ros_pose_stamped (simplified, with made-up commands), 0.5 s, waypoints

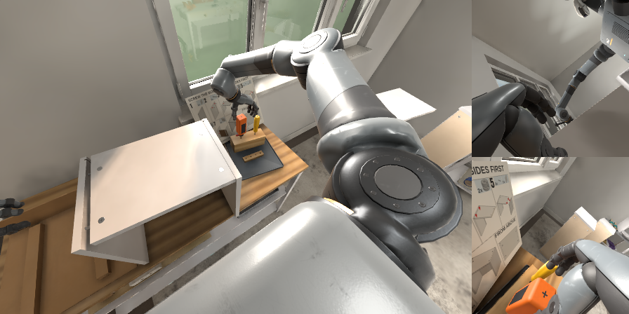R 632 -410 1001, 0 0 -100, -3 -100 0, 70, tips 17 4 124, 27 90 125, 6 90 125, -16 90 121. L 491 335 1117, 3 -86 -50, -1 50 -86, 49, tips 17 -14 123, 27 -80 125, 6 -80 124, -13 -40 67. Base. Head -33 54. Camera 112 -40 1519, 50 -32 -80, -54 -84 0
right_pose: {position: {x: 0.6319, y: -0.4096, z: 1.0007}, orientation: {x: -1.000, y: 0.015, z: 0.002, w: 0.001}}
right_gripper: {position: 0.0696}
right_thumb: {thumb_x: 0.0172, thumb_y: 0.0038, thumb_z: 0.1240}
right_index: {index_x: 0.0275, index_y: 0.0896, index_z: 0.1246}
right_middle: {middle_x: 0.0056, middle_y: 0.0902, middle_z: 0.1245}
right_ring: {ring_x: -0.0165, ring_y: 0.0903, ring_z: 0.1209}
left_pose: {position: {x: 0.4913, y: 0.3349, z: 1.1165}, orientation: {x: -0.012, y: 0.867, z: -0.498, w: 0.009}}
left_gripper: {position: 0.0494}
left_thumb: {thumb_x: 0.0170, thumb_y: -0.0138, thumb_z: 0.1232}
left_index: {index_x: 0.0265, index_y: -0.0798, index_z: 0.1248}
left_middle: {middle_x: 0.0056, middle_y: -0.0796, middle_z: 0.1243}
left_ring: {ring_x: -0.0131, ring_y: -0.0405, ring_z: 0.0666}
base: {forward: 0.0000, left: 0.0000, turn_left: 0.000}
head: {pan: -0.568, tilt: 0.934}

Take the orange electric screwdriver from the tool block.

right_pose: {position: {x: 0.6319, y: -0.4096, z: 0.9367}, orientation: {x: -1.000, y: 0.003, z: -0.001, w: 0.001}}
right_gripper: {position: 0.0627}
right_thumb: {thumb_x: 0.0172, thumb_y: 0.0069, thumb_z: 0.1240}
right_index: {index_x: 0.0274, index_y: 0.0855, index_z: 0.1246}
right_middle: {middle_x: 0.0056, middle_y: 0.0879, middle_z: 0.1245}
right_ring: {ring_x: -0.0164, ring_y: 0.0860, ring_z: 0.1208}
left_pose: {position: {x: 0.4914, y: 0.3349, z: 1.1156}, orientation: {x: -0.008, y: 0.867, z: -0.498, w: 0.003}}
left_gripper: {position: 0.0495}
left_thumb: {thumb_x: 0.0169, thumb_y: -0.0135, thumb_z: 0.1232}
left_index: {index_x: 0.0264, index_y: -0.0800, index_z: 0.1248}
left_middle: {middle_x: 0.0056, middle_y: -0.0792, middle_z: 0.1243}
left_ring: {ring_x: -0.0132, ring_y: -0.0405, ring_z: 0.0667}
base: {forward: -0.0004, left: 0.0000, turn_left: 0.000}
